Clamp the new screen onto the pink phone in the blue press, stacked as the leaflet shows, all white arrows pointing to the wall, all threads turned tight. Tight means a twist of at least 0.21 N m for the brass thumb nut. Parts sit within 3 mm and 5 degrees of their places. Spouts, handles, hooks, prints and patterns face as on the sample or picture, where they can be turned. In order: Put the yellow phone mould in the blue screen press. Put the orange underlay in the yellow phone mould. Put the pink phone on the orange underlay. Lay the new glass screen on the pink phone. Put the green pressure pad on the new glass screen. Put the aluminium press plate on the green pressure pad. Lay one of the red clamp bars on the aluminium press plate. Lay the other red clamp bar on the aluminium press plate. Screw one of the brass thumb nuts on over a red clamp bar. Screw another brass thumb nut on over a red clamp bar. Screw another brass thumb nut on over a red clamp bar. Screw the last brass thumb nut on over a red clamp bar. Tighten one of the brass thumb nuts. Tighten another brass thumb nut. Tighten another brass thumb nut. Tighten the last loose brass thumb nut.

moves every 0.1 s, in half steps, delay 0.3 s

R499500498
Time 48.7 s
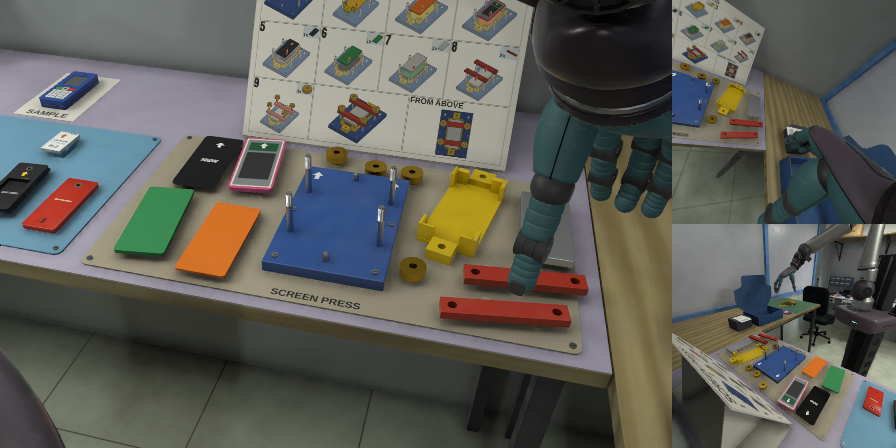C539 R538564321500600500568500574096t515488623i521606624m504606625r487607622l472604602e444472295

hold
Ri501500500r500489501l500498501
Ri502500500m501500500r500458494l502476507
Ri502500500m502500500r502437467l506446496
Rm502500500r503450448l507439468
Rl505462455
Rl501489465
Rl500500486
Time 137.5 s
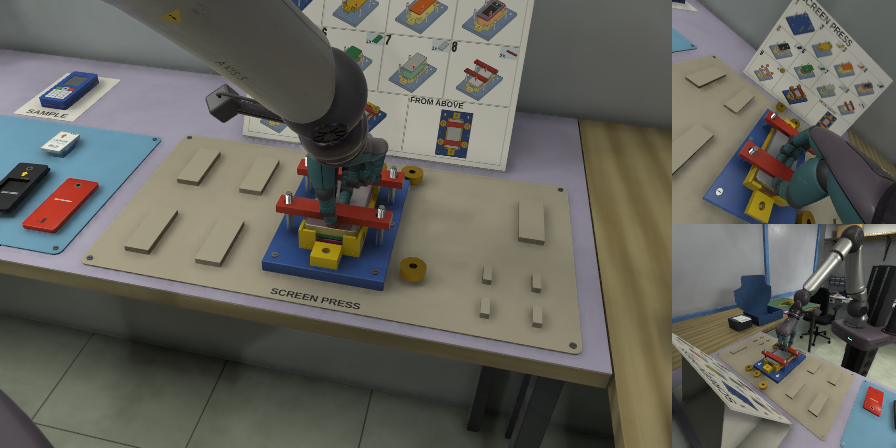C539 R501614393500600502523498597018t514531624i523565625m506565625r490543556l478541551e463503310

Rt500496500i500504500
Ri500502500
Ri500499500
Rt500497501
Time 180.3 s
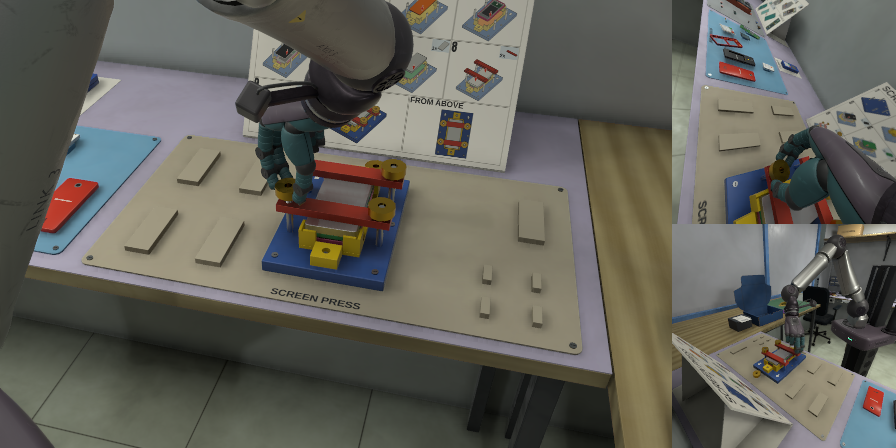C539 R489609396499600500442500581024t515528624i524567625m506566625r490543556l478542551e479509307

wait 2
R496500501t502509498i499494499m500497499
R489500506t500502500i500499500m500499500
R474500505t500499500i500502500m500502500
R458500502t500497500i500504500m500504500
R448502510t501496499i500508500m500508500r500499501l500500501
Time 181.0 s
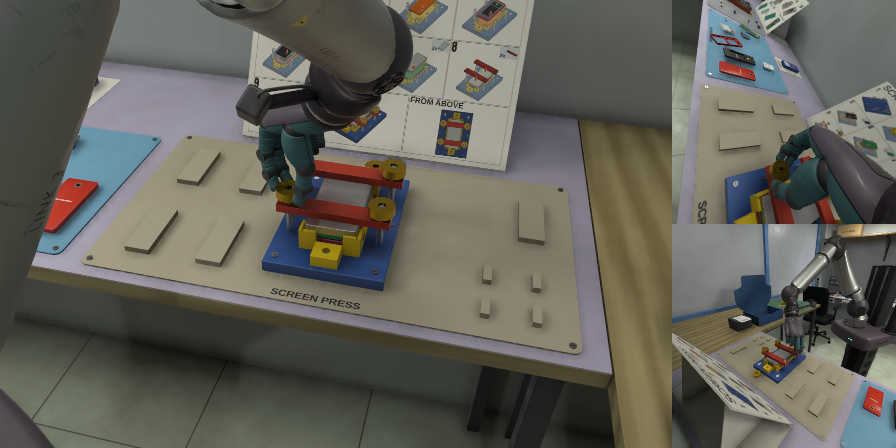C539 R489610396499600500442500581024t515527625i523567626m506566625r490543556l478542551e480510308

R448502521t503498499i500506500r500498504l500498504
R462502537t503502499m500504500l500499503e492502531
R479500548t502506499m500502500r500498506l501498505e498510537
R506500551t499509499r500500504l501500503e510516539
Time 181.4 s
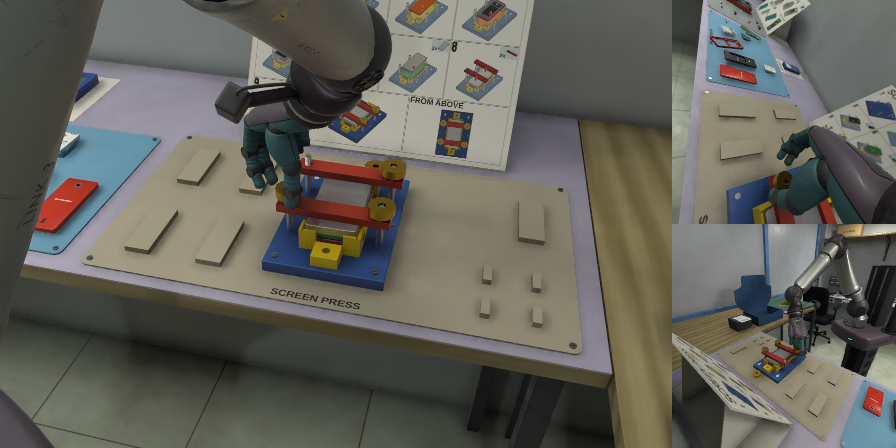C539 R483610397500600500442500582042t513515625i523573626m506571625r490543556l478542551e478509308

R527500546t496508499r500500504l500500503e520522531
R545500524t494505500r500500502l500500502
R553500500t493501500r500500502
R549500476t494498500r500500502l501500501
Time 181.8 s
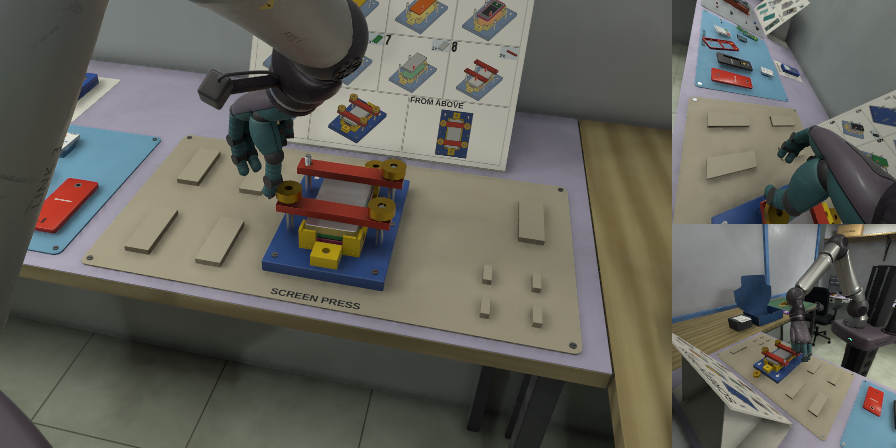C539 R480610404499600499442500581039t521520624i523575626m506574625r490541563l478540557e477510313

R538500459t496494501l501500501
R518500449t498492501r500499501
R496500448t500491502
R474500458t503492501
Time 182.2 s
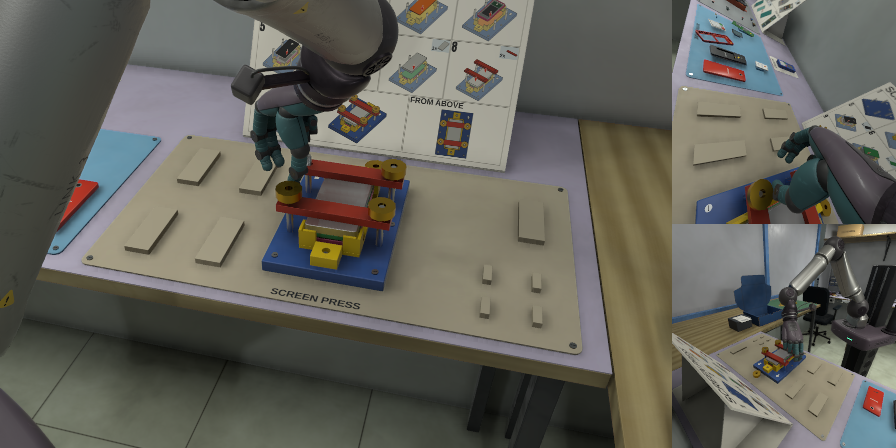C539 R487610405499600500442500581032t513527623i523575626m506574625r490541565l478540559e480512315

R459500470t505494501
R452500492t506497501
R453500511t507501500
R462500531
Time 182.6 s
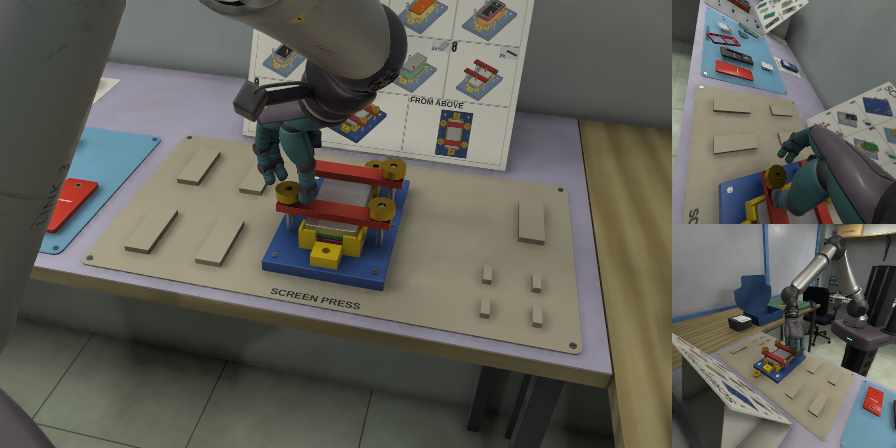C539 R487610398499600500442500581043t510517624i523575626m506574625r490540566l479540559e479510310

R476500545t504507500
R500500549t502508500
R523500547t498510499
R544498529t495507499
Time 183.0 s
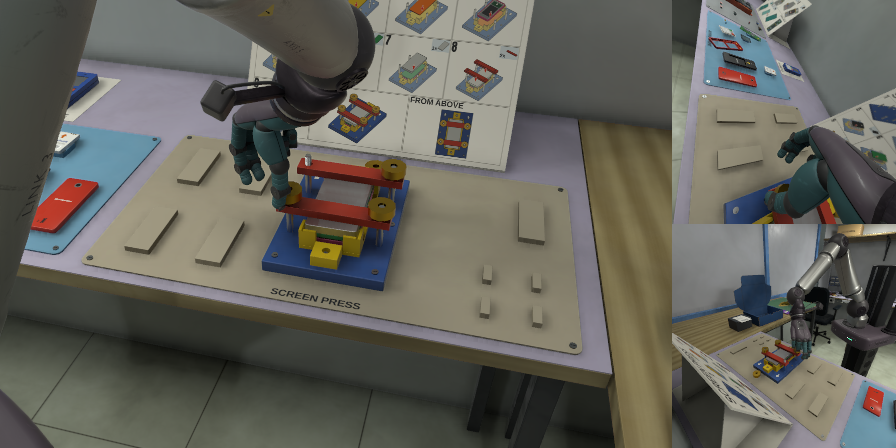C539 R480610399499600500442500581048t518512625i523575626m506574625r490540566l479540559e477509310

R554500508t492503499
R553500481t492499500
R544500463t493495501
R522500450t496492501
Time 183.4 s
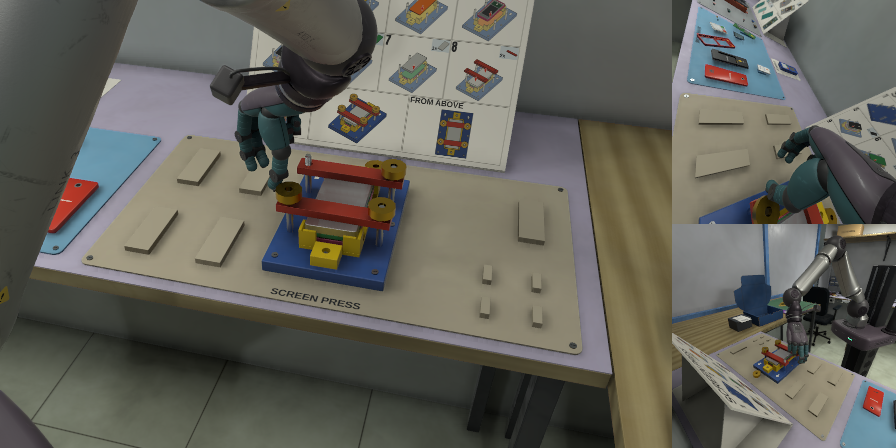C539 R482610407499600500442500581035t520525624i523575626m506574625r490540566l479540559e479511315

R502500446t499491501
R479500454t502491501
R463500467t506492502
R453498487t507495501
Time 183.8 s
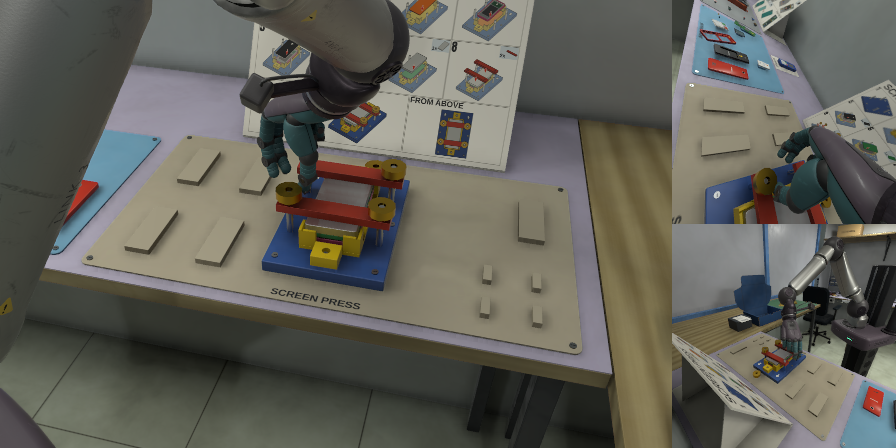C539 R489610402499600500442500581035t509525623i523575626m506574625r490540566l479540559e481512312

R451500507t508499501
R461500527t507503500
R472500542t505506500
R497498550t502508500
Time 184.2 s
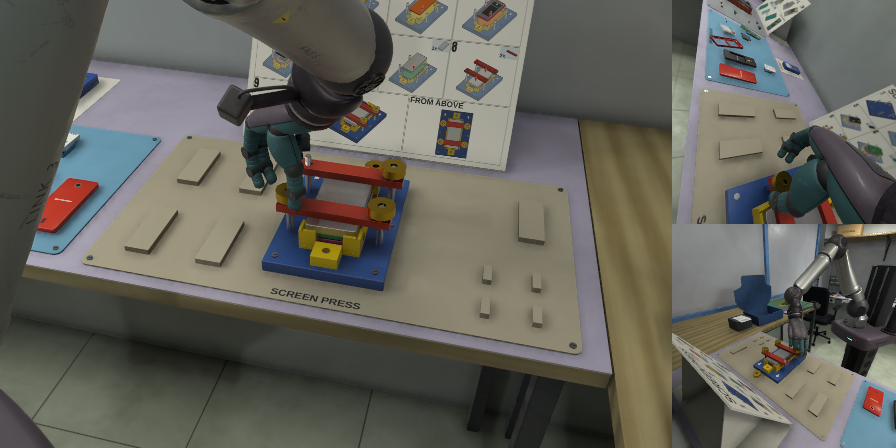C539 R484610397499600500442500581047t512513625i523575626m506574625r490540566l479540559e478509308

R519498546t499509499
R541498532t496508499
R553498511t493504499
R552498486t493500500
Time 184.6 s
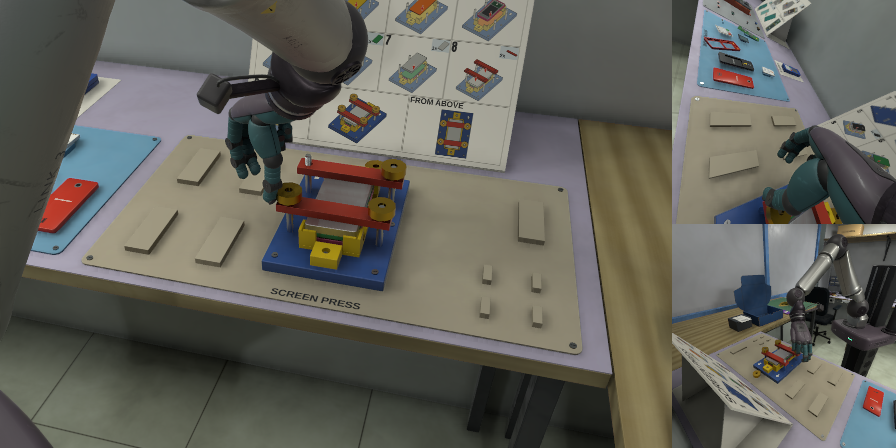C539 R479611403499600499442500581043t522517625i523575626m506574625r490540566l479540559e478510312

R545500467t493496500
R527500452t496493501
R508500446t499491501
R484500450t501490502
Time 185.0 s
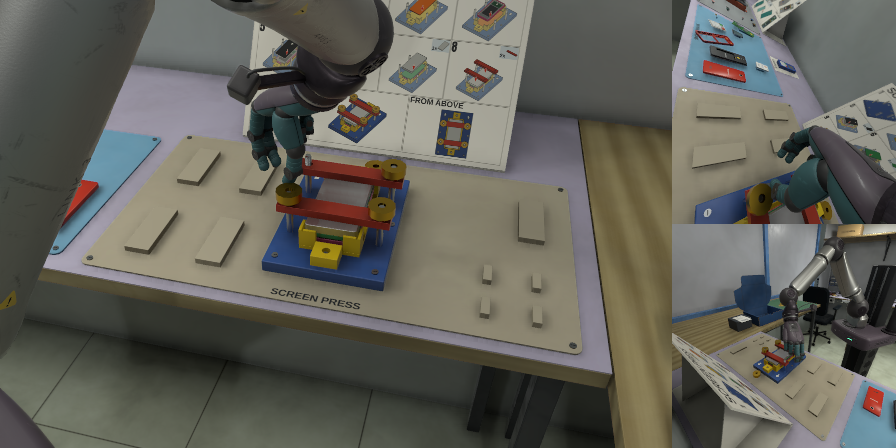C539 R486610406499600500442500581032t515527623i523575626m506574625r490540566l479540559e481512315

R467500461t505491502
R453500481t507495501
R452500502t508499500
R458500524t507502500
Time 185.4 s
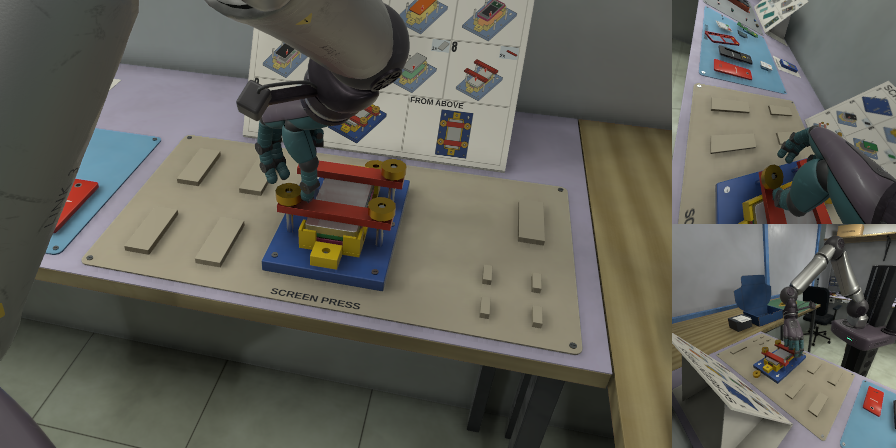C539 R488610399499600500442500581041t508518624i523575626m506574625r490540566l479540559e480511310

R469500539t505505500
R492498548t503508500
R513498548t500509500
R536498536t497509499
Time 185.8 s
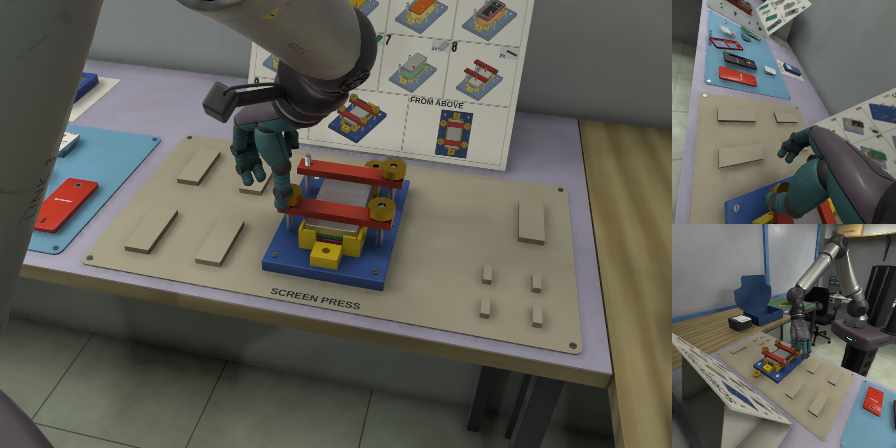C539 R480611399499600500442500581048t517511625i523575626m506574625r490540566l479540559e477509309

R552500515t494506499
R554500491t492502499
R549500472t494498500
R542498462t495494501
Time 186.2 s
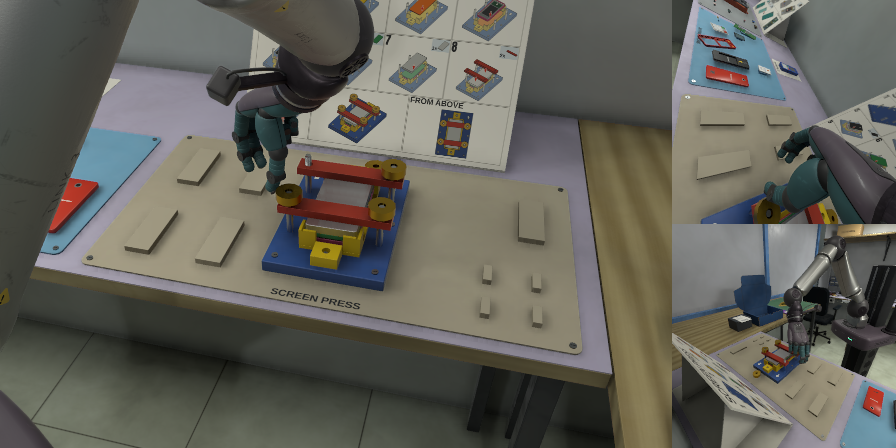C539 R482610406499600500442500581037t522523624i523575626m506574625r490540566l479540559e479511314

R532500459t497490502
R510500452t499488502
R491498450t501494501e480480473
R484498461t502499500
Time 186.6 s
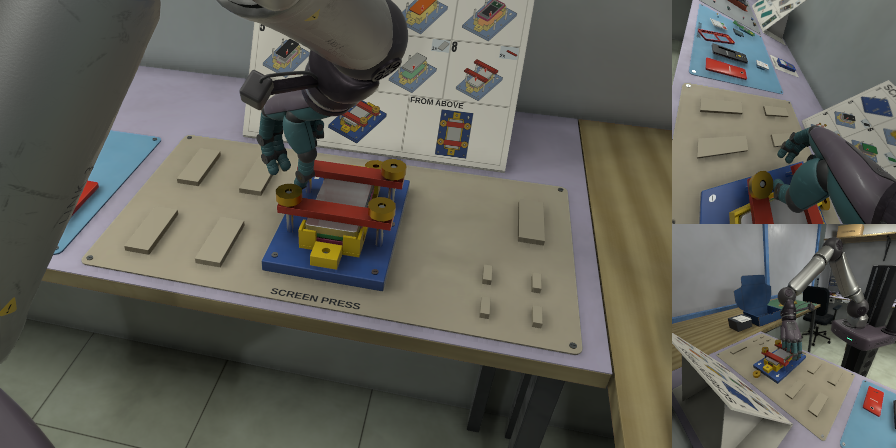C539 R489611403499600500442500581033t513526623i523575626m506574625r490540566l479540559e482513313

R489498476
Rt502501500
hold
hold
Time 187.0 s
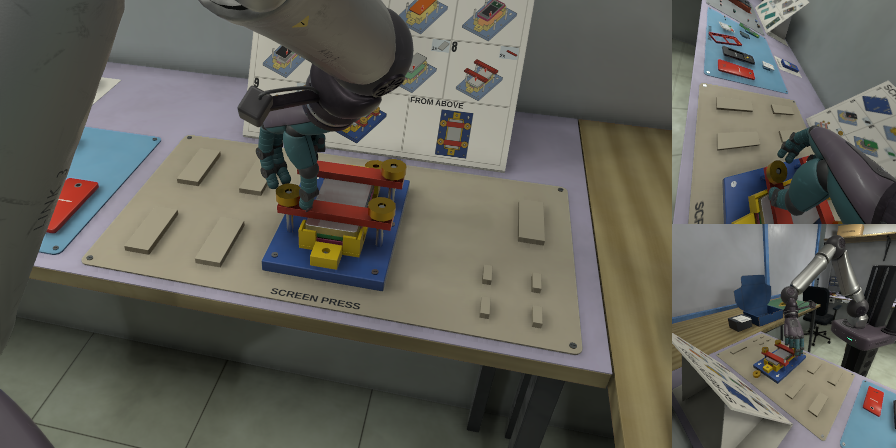C539 R489610396499600500442500581041t514518625i523575626m506574625r490540566l479540559e480510309

R500480500
R504462505500498500500
R523444528501492497500
R543442555500484500500t500498500i500502500m500503501
R565456585500476500500
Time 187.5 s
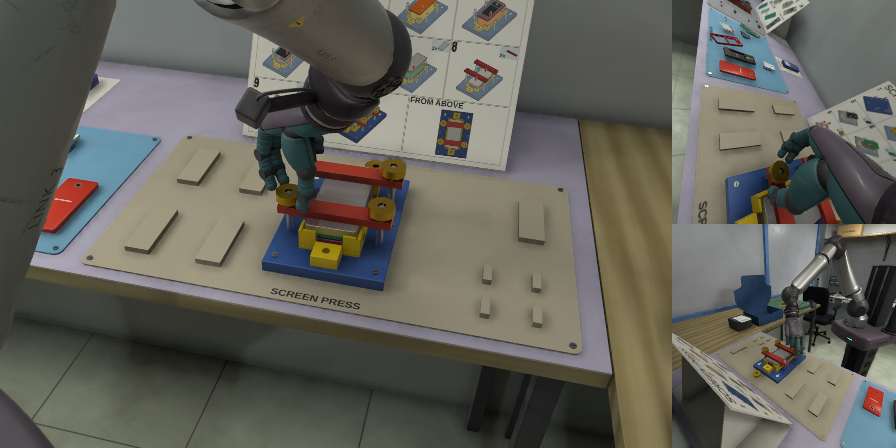C539 R488610396499600500442500581041t515519625i523575626m506574625r490540566l479540559e479510308

R578474604500470500500m500502500
R585490612500466500500
R585498612502464499500
R580508603501466497500
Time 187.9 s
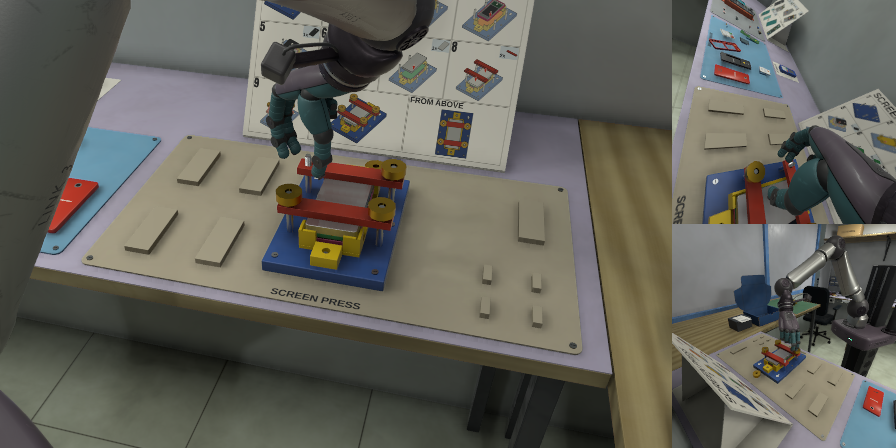C539 R494601403500600500436500577044t515518625i524576626m506577626r490540566l479540559e481512312

R572516593501472497500
R559532576501478497500
R543562555502486499500
R527584533502490499500
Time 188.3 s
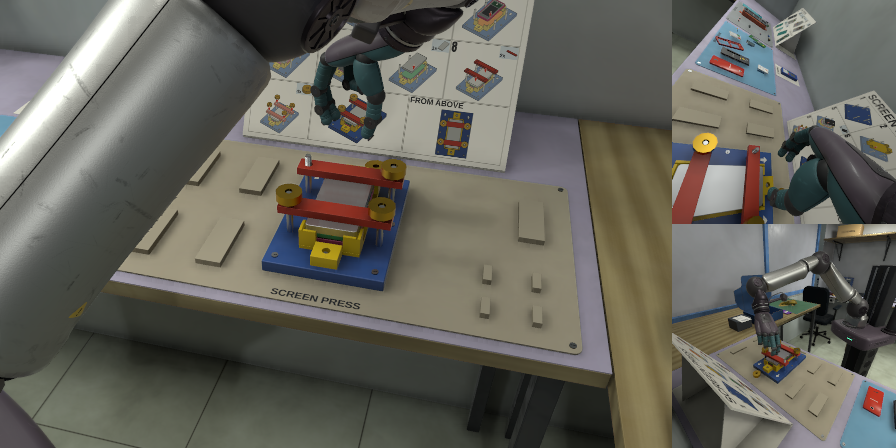C539 R508601422499600500422499563045t515517625i524577626m506577625r490540566l479540559e493530330

R514582514
R506562504
R502534499
R501514497
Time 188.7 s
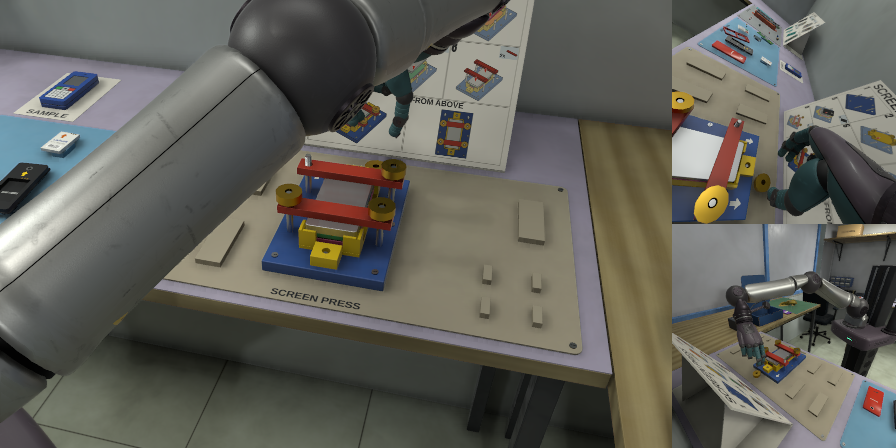C539 R516609432500600500416500555045t515517625i524577626m506577625r490540566l479540559e496549345

hold
hold
R499498498
hold
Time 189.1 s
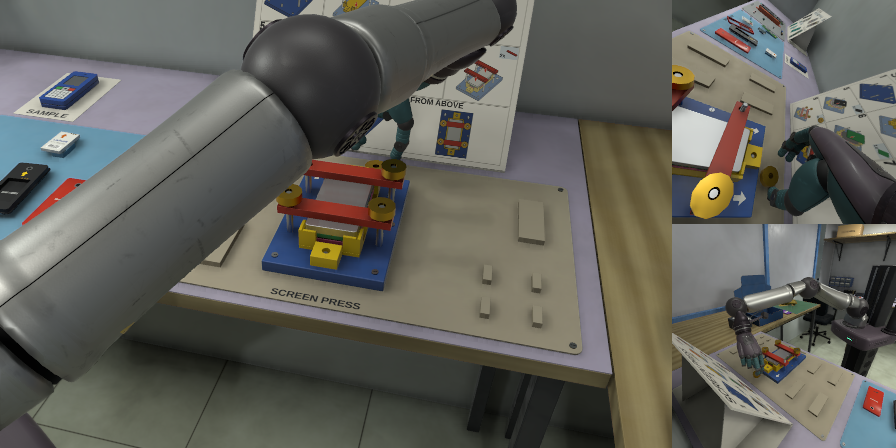C539 R517618433500600500416500554045t515517625i524577626m506577625r490540566l479540559e497554346

hold
R499510498500502500500
R501522497
R501534496497502499500
R501538496
R499534496
R499528498
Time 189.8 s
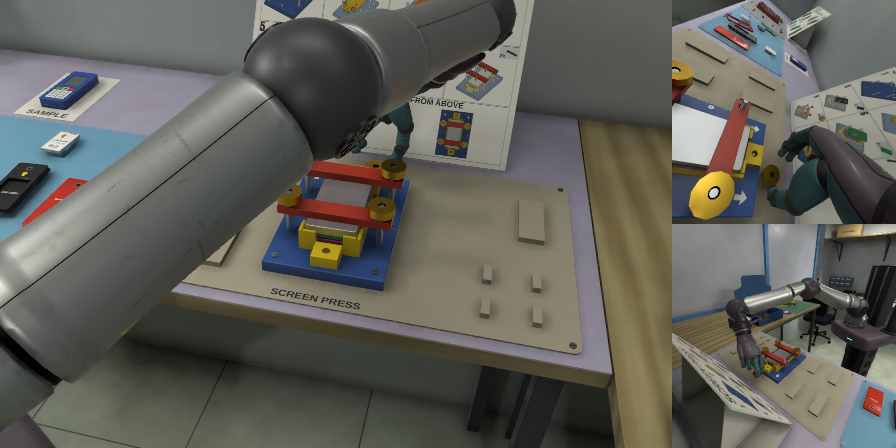C539 R517620433500600500416500554045t515517625i524577626m506577625r490540566l479540559e497554347

hold
hold
hold
Rt500507500i500493500m500494500
